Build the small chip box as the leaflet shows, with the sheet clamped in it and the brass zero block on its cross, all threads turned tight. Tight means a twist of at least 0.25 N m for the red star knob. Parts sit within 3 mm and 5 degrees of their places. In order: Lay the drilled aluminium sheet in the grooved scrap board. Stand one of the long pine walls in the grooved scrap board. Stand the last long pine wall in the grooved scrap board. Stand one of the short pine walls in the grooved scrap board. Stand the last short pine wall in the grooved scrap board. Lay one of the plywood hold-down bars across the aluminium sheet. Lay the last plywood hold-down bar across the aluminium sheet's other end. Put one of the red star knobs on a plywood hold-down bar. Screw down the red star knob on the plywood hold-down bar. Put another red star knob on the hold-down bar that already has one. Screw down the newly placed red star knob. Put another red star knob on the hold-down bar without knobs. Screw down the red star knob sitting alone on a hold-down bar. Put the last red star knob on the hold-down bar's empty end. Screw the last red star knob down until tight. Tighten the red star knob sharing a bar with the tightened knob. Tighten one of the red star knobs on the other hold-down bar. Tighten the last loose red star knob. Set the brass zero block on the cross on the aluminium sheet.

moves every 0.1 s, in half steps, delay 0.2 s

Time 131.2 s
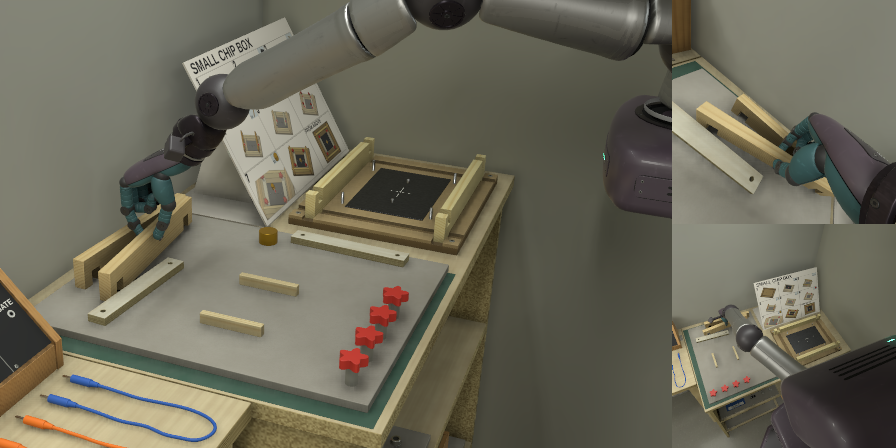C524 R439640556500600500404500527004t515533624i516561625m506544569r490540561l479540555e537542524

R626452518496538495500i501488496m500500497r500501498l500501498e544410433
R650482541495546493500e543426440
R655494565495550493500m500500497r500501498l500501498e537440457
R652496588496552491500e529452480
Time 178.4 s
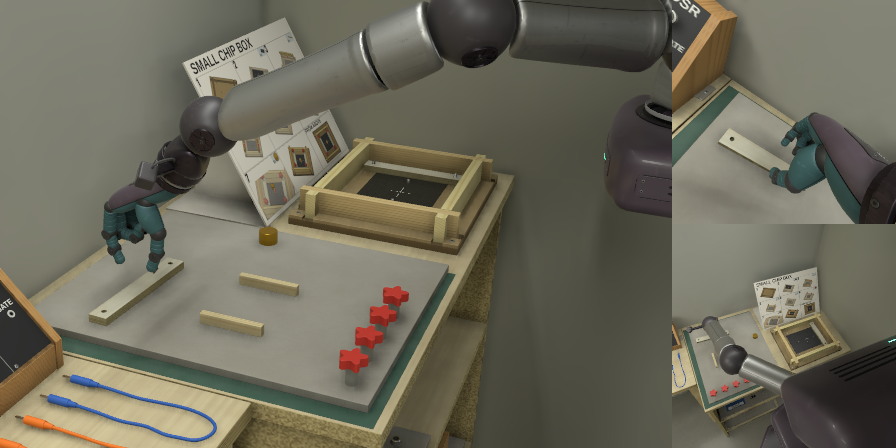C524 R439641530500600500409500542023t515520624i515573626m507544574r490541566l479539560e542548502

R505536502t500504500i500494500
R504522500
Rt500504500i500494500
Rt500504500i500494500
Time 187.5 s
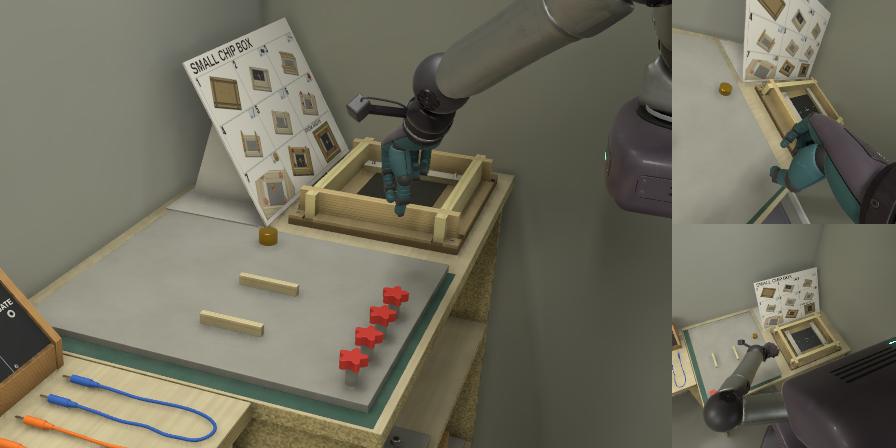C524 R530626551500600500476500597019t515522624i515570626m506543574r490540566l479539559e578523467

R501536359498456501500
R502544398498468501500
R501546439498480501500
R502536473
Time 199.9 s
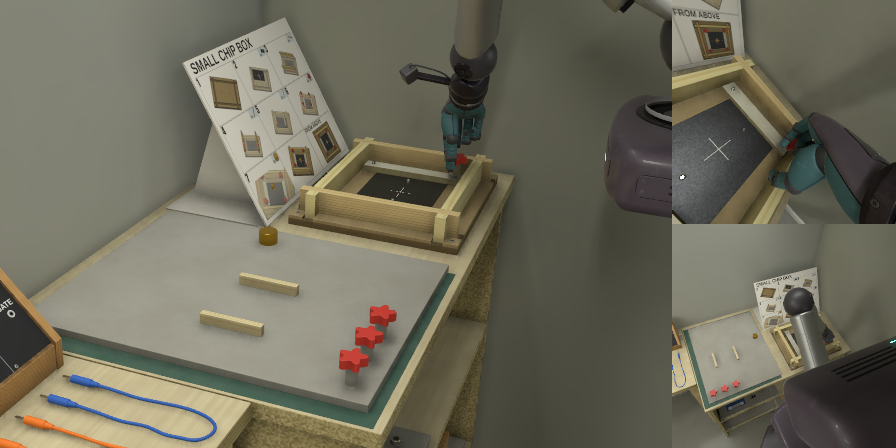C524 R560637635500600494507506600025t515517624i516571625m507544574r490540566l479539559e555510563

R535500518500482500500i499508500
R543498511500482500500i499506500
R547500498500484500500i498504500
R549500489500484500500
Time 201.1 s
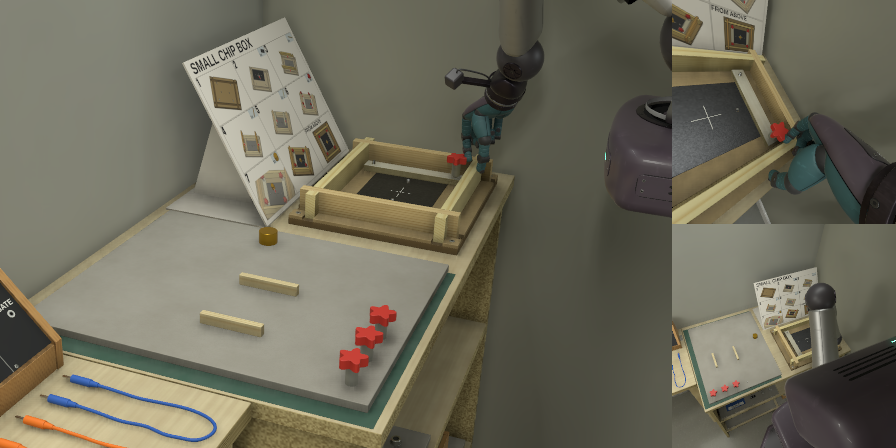C524 R572637634501600494477506597030t515517624i513579625m507544574r490540566l479539559e566505575

R475500497i501499500
Ri501502500
Ri501504501
Ri500506501
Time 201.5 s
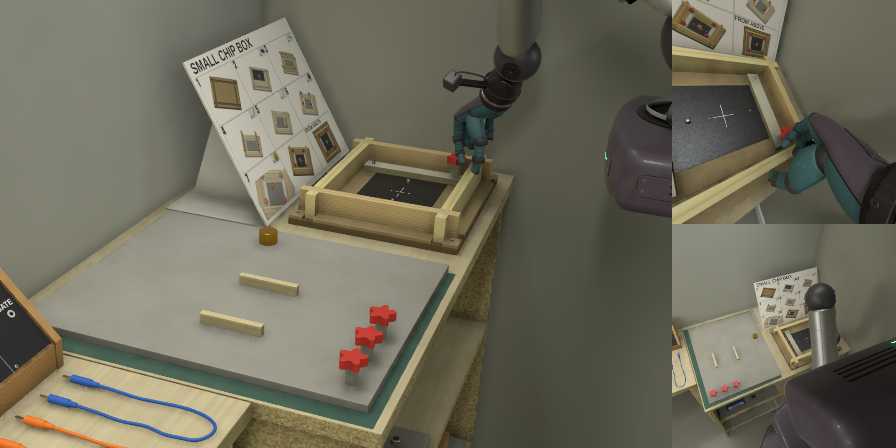C524 R568637632502600494468506594025t515517624i515570624m507543574r490540566l479539559e566504575

Ri500507501
Ri500508501
R497500503500496500500i499508501
R488500507500492500500i499509500
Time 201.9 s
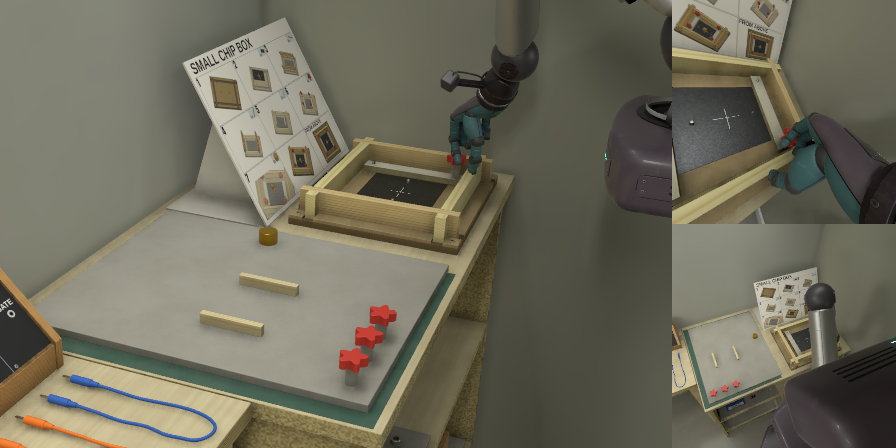C524 R567637632502600494467506594025t515517624i516571625m507543574r490540566l479539559e566504575

R482500514500486500500i499509500
R481502523500484500500i499510500
R487500527500482500500
R499500530500482500500i499507500
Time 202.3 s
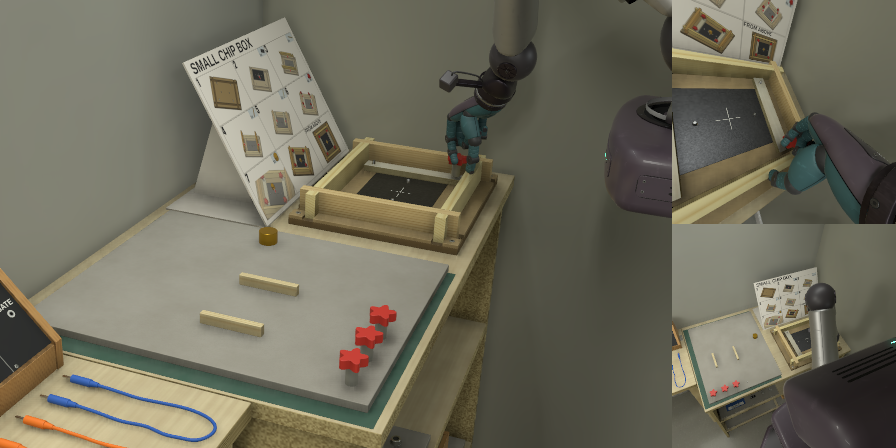C524 R565637632502600494463506593027t515517624i515574625m507544574r490540566l479539559e567504575

R513500532500482500500i499505500
R525498529500484500500
R534498525500484500500i499502500
R542498518500484500500
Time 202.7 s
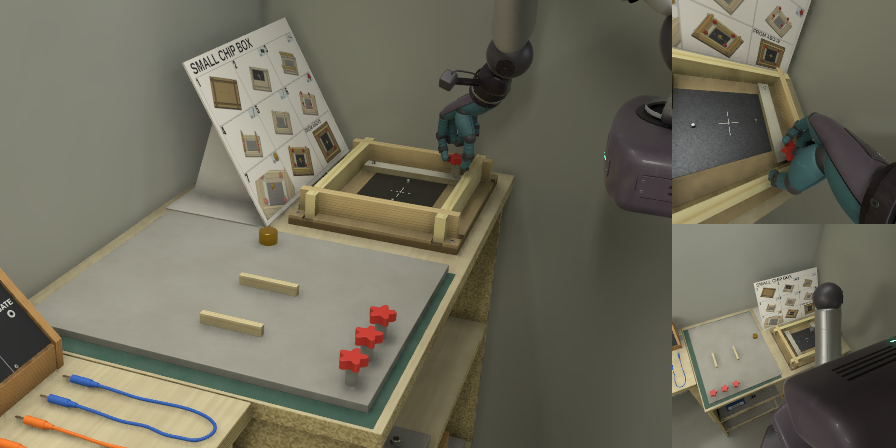C524 R563638637503600494454507588029t515517624i515579625m507544574r490540566l479539559e571504581

R547500509500482500500i499498500
R549500499500482500500i499496500
R548500489500484500500i499494500
R540500482498484501500i500491500
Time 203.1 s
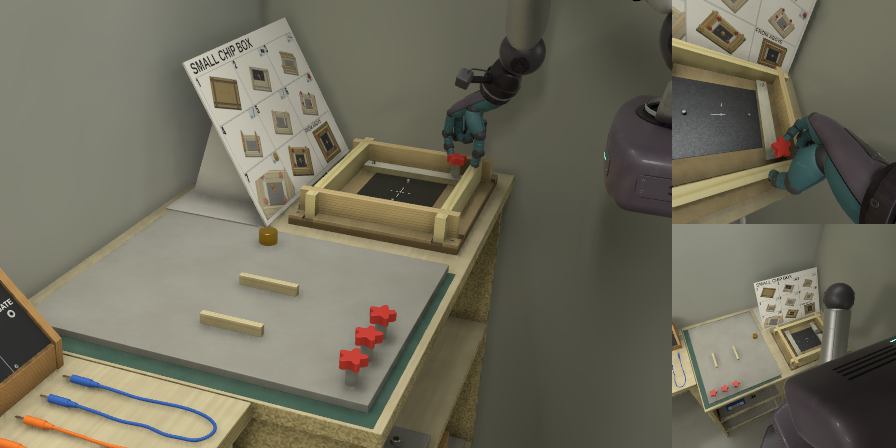C524 R568637640503600495445506583032t515517624i515584625m507544574r490540566l479539559e578504587

R529500475498484501500i501489500
R513500473500482500500i502489500
R498500473500482500500i502491500
R483500474499480498500
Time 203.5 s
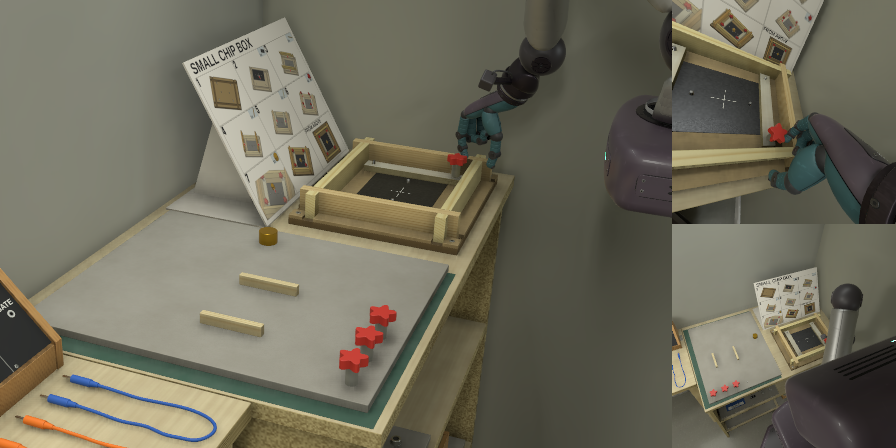C524 R575637639503600495438506578030t515517624i514580625m507544574r490540566l479539559e583503590

R474500478500480500500
R467500483500480500500
R467500492500482500500i501502500
R466500501500482500500i500505500
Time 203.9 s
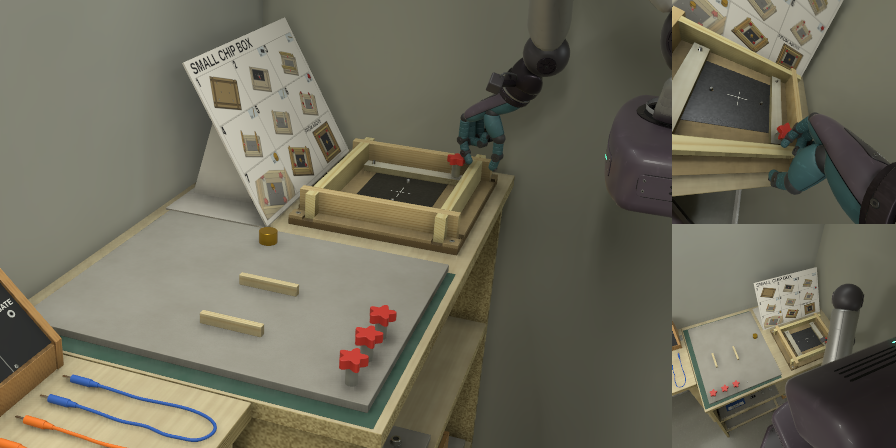C524 R573637635504600495430507571025t515517624i515570625m507543574r490540566l479539559e583503589

R472500511500482500500i500507501
R480500519500482500500i499509501
R490500528500482500500i499510501
R500500532500482500500i499510500
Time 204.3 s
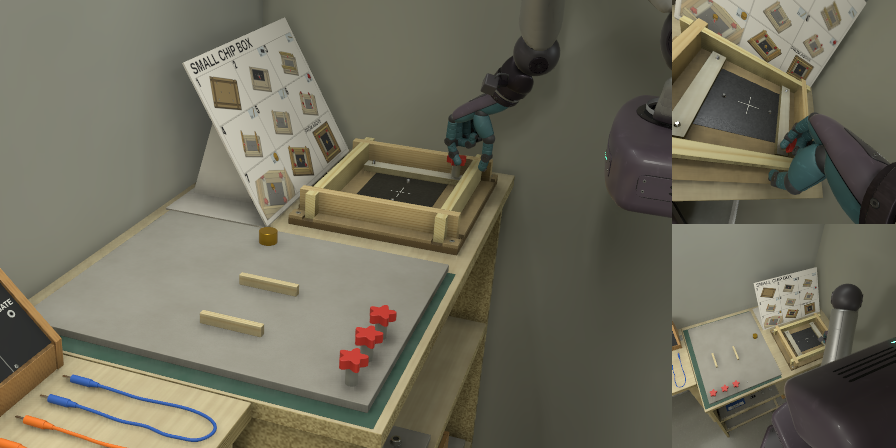C524 R568638634505600496423507563024t515517624i516569625m507544574r490540566l479539559e582503589

R512498536500482500500i499508500
R526498537500484500500
R534498531500484500500i498504500
R543500526500484500500
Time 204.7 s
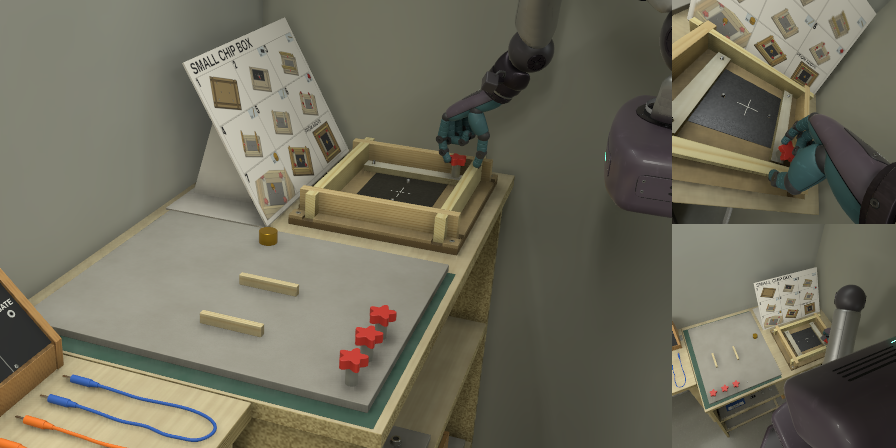C524 R567638639505600496417507555028t515517624i516577625m507544574r490540566l479539559e585504592

R545500516500484500500i498497500
R545500505500484500500i499494500
R539498495500482500500i500492500
R531498485500482500500i501490500
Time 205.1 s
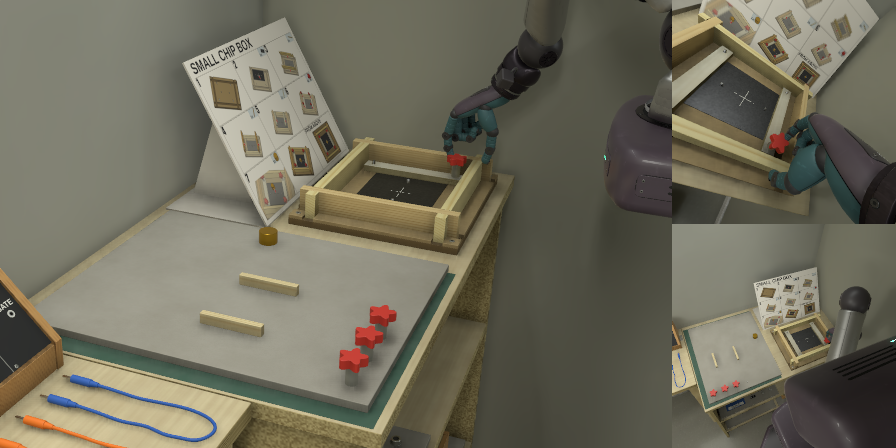C524 R572638643505600496412506547032t515517624i514585625m507544574r490540566l479539559e588506596

R517500478500482500500i502489500
R504500473500482500500i502491500
R492500469500482500500i502493500
R483500468500482500500i502495500
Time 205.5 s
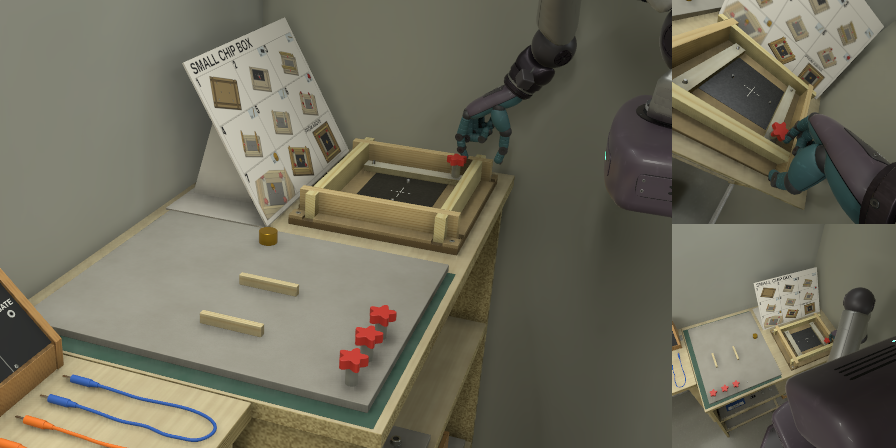C524 R577638642506600497408506538030t515517624i513579625m507544574r490540566l479539559e590506597

R475500471500482500500
R469500478500480500500i501501500
R468500489500480500500i500504500
R470500501499482498500i500506500
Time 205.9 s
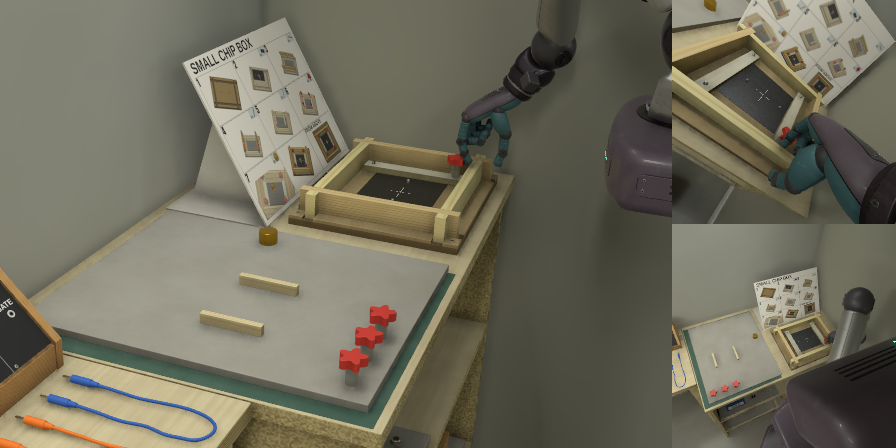C524 R575638638506600498404506529025t515517624i515570625m507543574r490540566l479539559e590506597

R475500512499482498500i499508501
R480498525500482500500i499509501
R489498532500482500500i499510501
R499498539500482500500i498509500
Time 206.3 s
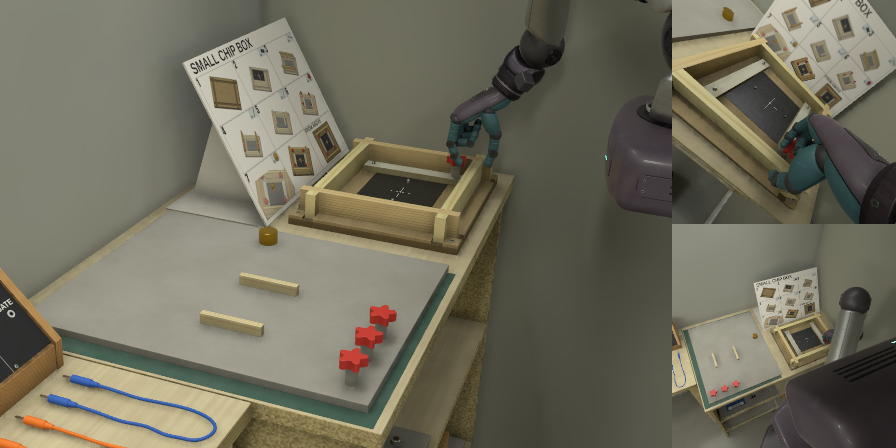C524 R570638637507600498402507518025t515517624i516570624m507544574r490540566l479539559e587507596

R506498536500486500500
hold
R506498515
R505498507i499498500
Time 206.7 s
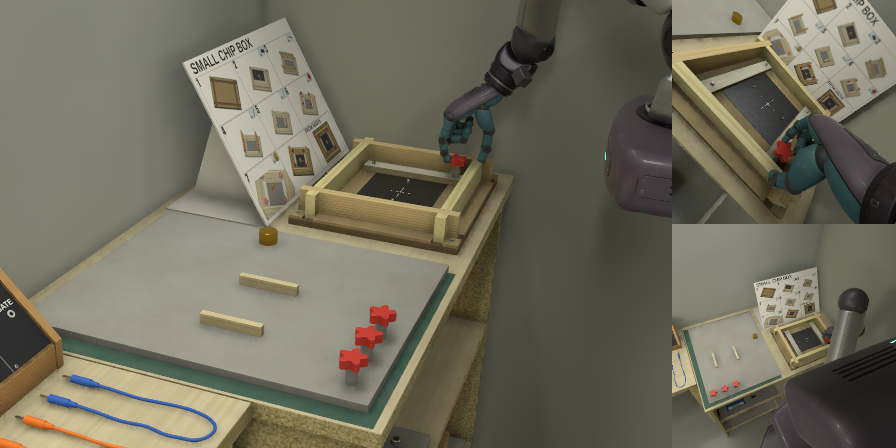C524 R568638642507600498401507508030t515517624i516580625m507544574r490540566l479539559e586510598

Ri499497500
Ri499496500
Ri499495500
Ri500494500
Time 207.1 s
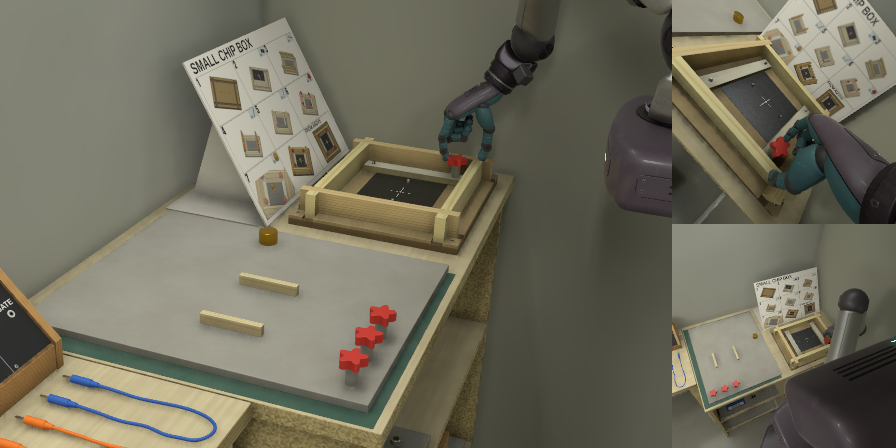C524 R569638644507600499400507506031t515517624i515582625m507544574r490540566l479539559e586511599

Ri500493500
Ri500493500
Ri500492500
R500500500
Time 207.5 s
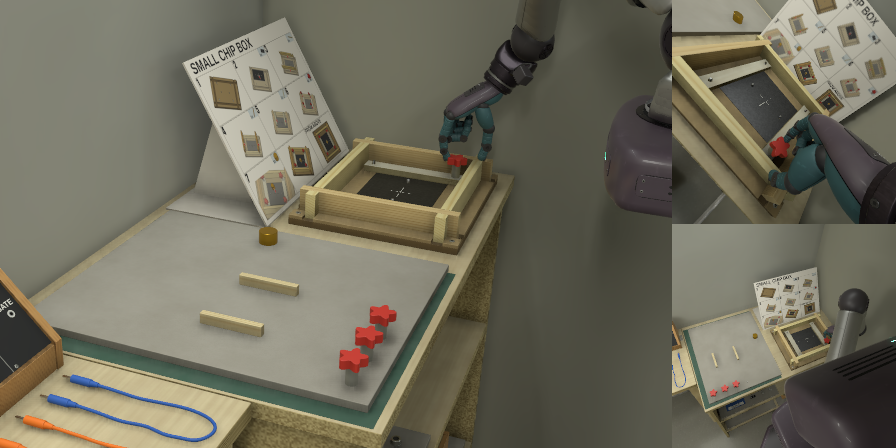C524 R569638644506600499400507506030t515517624i514580625m507544574r490540566l479539559e586511599

R494498502t500504500i501496500
R494482500i501499500
R498458501t500504500i501501500
R499422496t499499500i500498499
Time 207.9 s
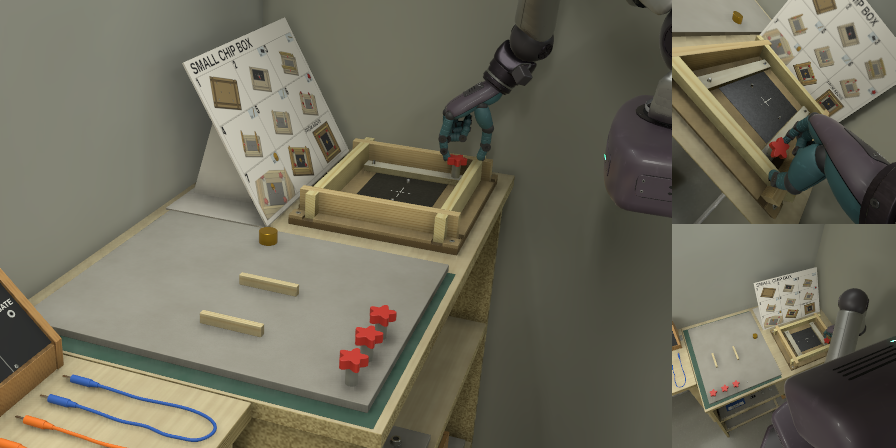C524 R568638644506600499400506506028t515517624i514578626m507544574r490540566l479539559e586511599

R498394490t500504499i501492499m500500499
R486396456501508502500t500511498i501485498m500500497r500500497l501501498
R474418414501516502500t500503500i500496500m500500501r500500501l501500500
R462456375501524502500t500503500i500498500m500500501r500500501
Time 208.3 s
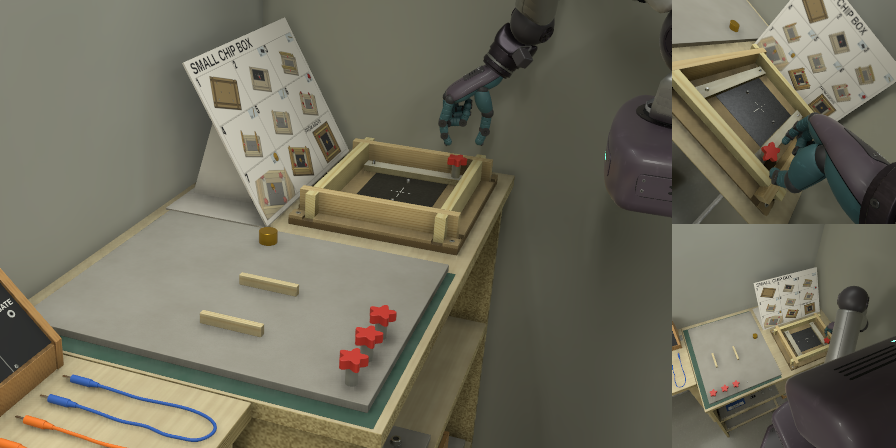C524 R568628644507600499400507507024t515520624i515576625m507544574r490540566l479539559e586505594

R454486355501528502500t500496501i499504501l500500501
R452506345501530502500
R453514342499530503500
R455516339499530503500
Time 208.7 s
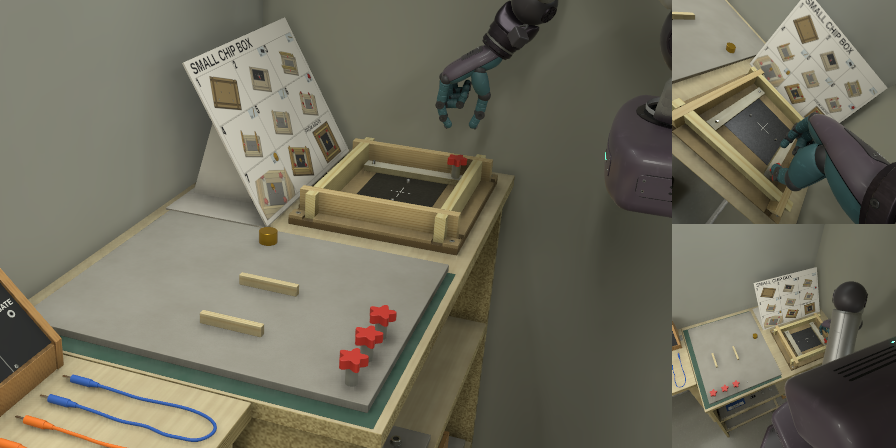C524 R562618628505600499402505518016t515526624i516570625m507543574r490540566l479539559e587492579

R456516339499530503500t500499500
R456518339500530500500
R456518339500530500500
R456516343500530500500
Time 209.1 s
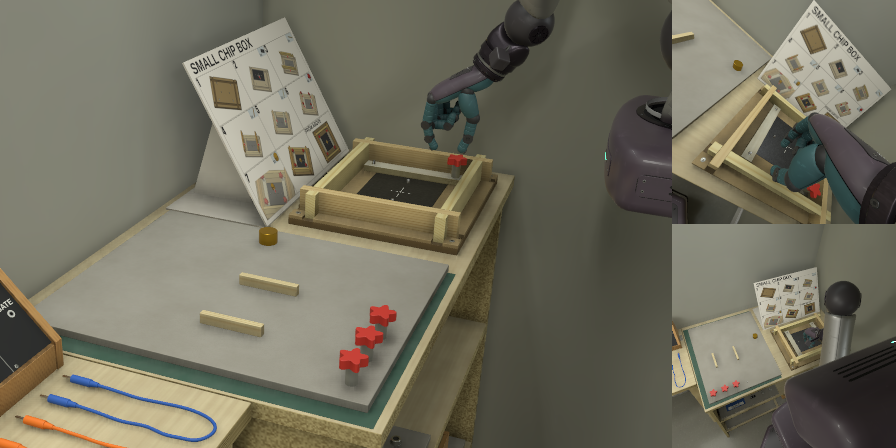C524 R553620602503600498406503534019t515523624i515571625m507543574r490540566l479539559e585486567

R458516347501530502500
R459514350501530504500
R459514355501530504500e463524312
R458514359501528504500e485528303
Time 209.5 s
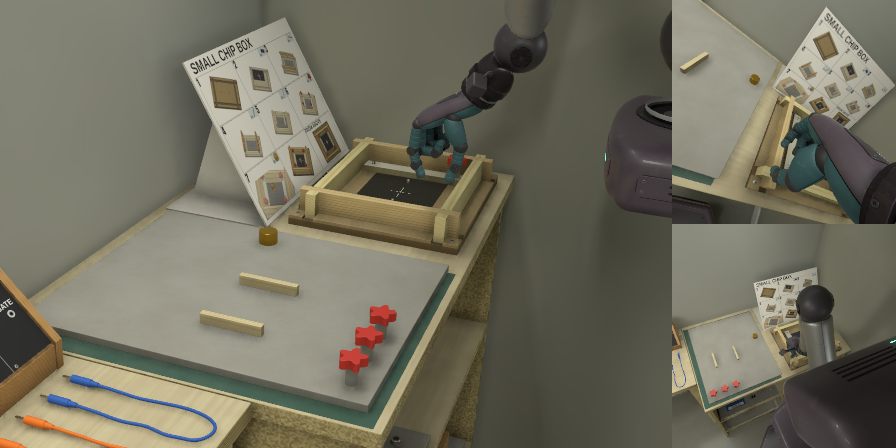C524 R546623577503600498413504549019t515523624i515571625m507543574r490540566l479539559e574486547

R459514361501528502500e511532304
R461512367501526502500e534536307
R465512376501524502500e552546313
R470512387501520502500e569562308
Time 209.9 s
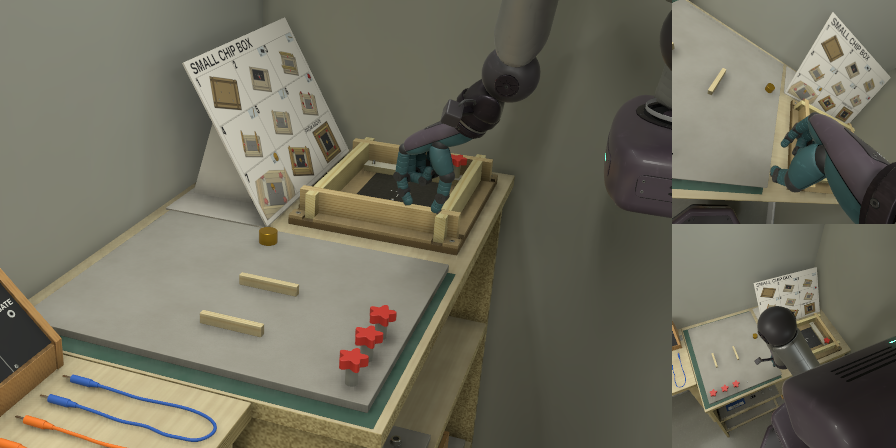C524 R539626554502600499422502562019t515523624i515571625m507543574r490540566l479539559e570490516

R471512395501520502500
R470510398501518502500
R469506396499518503500e640648301
R469504396500516504500e640654340
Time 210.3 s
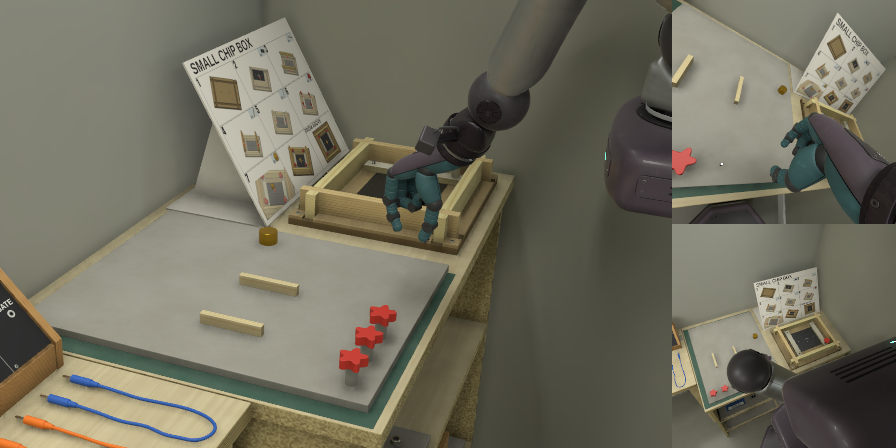C524 R533628536502600499431501572019t515523624i515571625m507543574r490540566l479539559e580499485

R468510394501518504500e629656377
R469520392501520502500e609652411
R475530411503516501500e574626442
R484540440502512499500e537590468
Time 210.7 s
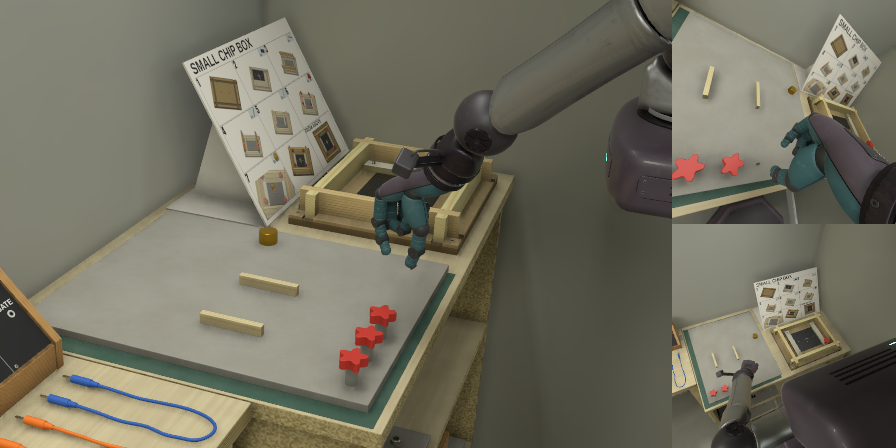C524 R528630519500600499438501579019t515523624i515571625m507543574r490540566l479539559e601522457

R493534473500506500500e513552484
Re499526496
R500510500
hold
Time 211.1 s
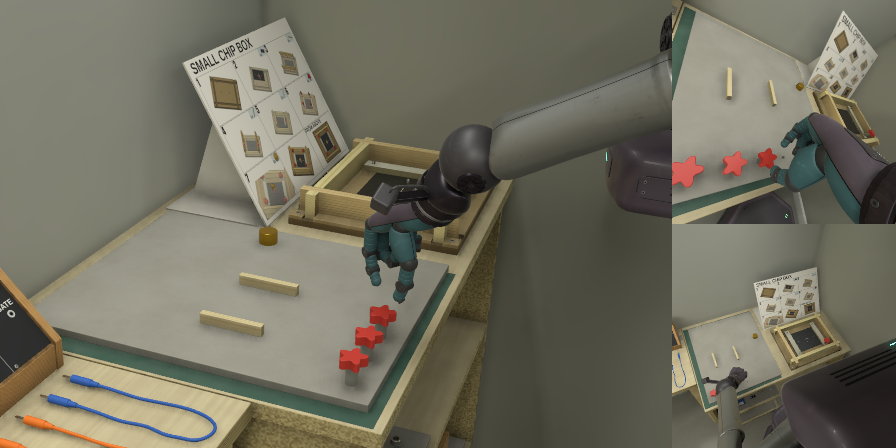C524 R524635507500600501445499583019t515523624i515571625m507543574r490540566l479539559e610539449

hold
hold
hold
hold
R501498504
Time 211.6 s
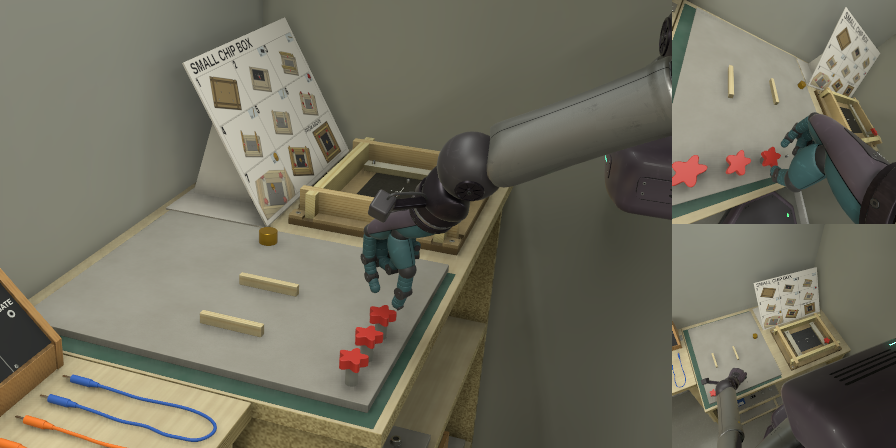C524 R524637507500600500445500583019t515523624i515571625m507543574r490540566l479539559e610540449

hold
hold
R501500504
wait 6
R503512501
R503526501
R503538501
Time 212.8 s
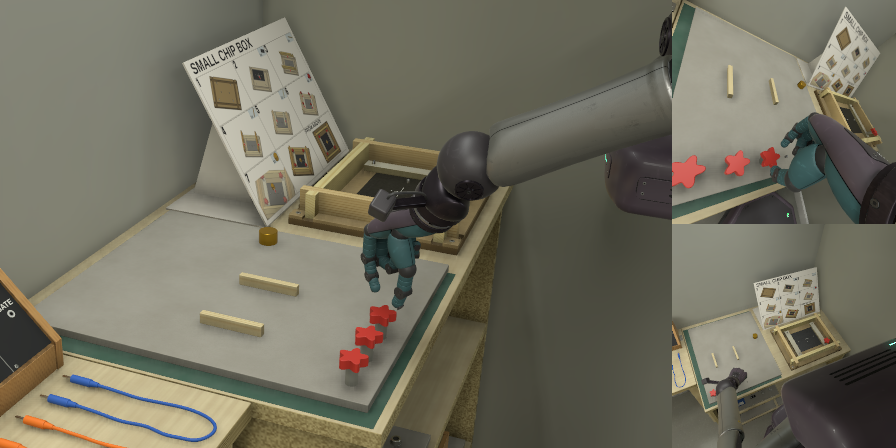C524 R524637507500600500445500583019t515523624i515571625m507543574r490540566l479539559e609540449

R503538501t500504500i500495500
R503526503
Rt500504500i500495500
Rt500504500i500494500
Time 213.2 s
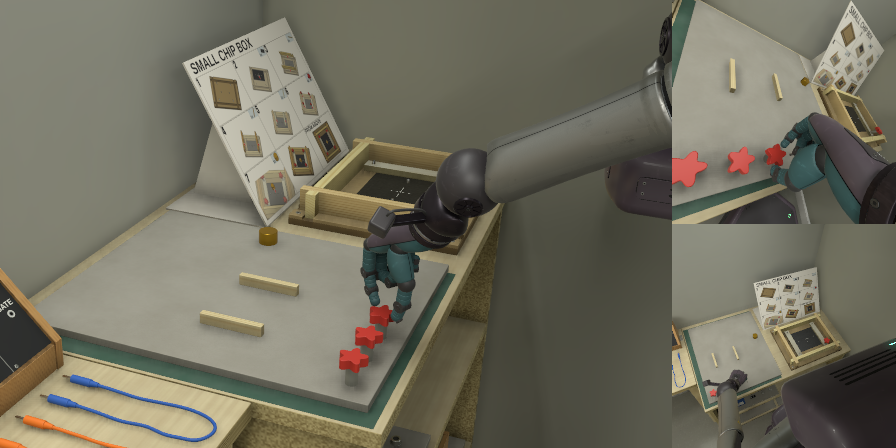C524 R524642507500600500445500583017t515525624i515569626m507543574r490540566l479539559e608543449

Ri500499500
Rt500501500
Rt500505499i501493498r500500499
Rt501511497i502485496m500500497r500500497l500500498
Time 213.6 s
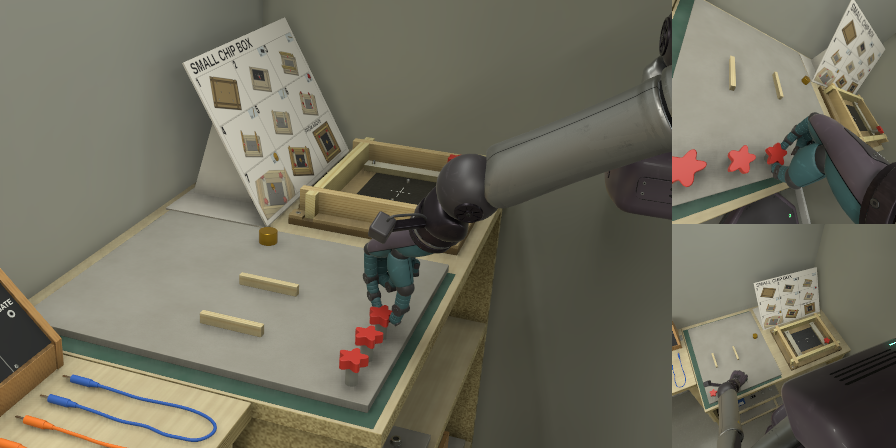C524 R525643507500600500445500583012t515528624i515567626m507543574r490540566l479539559e607544449

R501496502t502517495i503480494
R501478502t501513496i502485495m500500497r500500497l501500497
R501452502t501507498i501492498m500500497r500500497
R501418513m500500497r500500497l501501498
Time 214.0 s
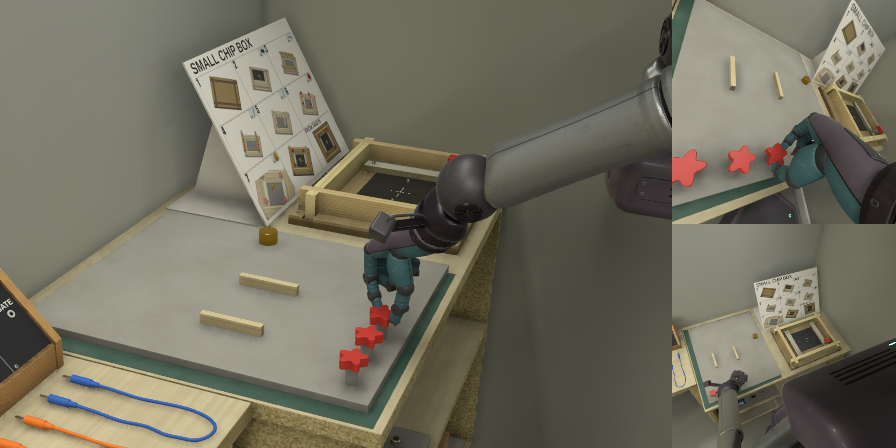C524 R525643507500600500445500583010t515529624i515564625m507544571r490540563l479539557e607544449

R503398533t501508498i501493498m500500497r500500497l500500498
R503410576500498500500t500510498i501492498m500500497r500500497l500500498
R506440621500496500500m500500497l500500498
R506472653500494500500t501511497i502489497m500500497r500501497l500501498
